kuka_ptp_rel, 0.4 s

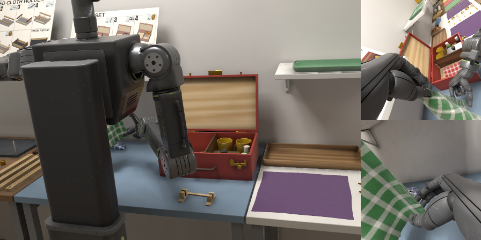R joints -5 8 -38 111 16 -35 60, 403 102 955, 5 88 -47, 100 -5 0, 19, tips 13 22 104, 20 55 105, 5 52 105, -9 34 55, -18 32 50. L joints 67 75 -59 135 98 -51 -8, 389 148 1173, 9 -19 -98, -41 89 -21, 0, tips 12 -33 105, 21 -38 104, 5 -42 106, -9 -36 47, -18 -35 43. Torso joints 841. Base. Camera -985 -623 1468, 90 32 -29, 30 -95 -8

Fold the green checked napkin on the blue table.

R: GRIP(5.6)
R: SET_thumb({thumb_x 0.1, thumb_y 4.5, thumb_z 0.1})
R: SET_index({index_x 0.0, index_y -4.9, index_z 0.1})
R: SET_middle({middle_x 0.0, middle_y -7.4, middle_z -0.8})
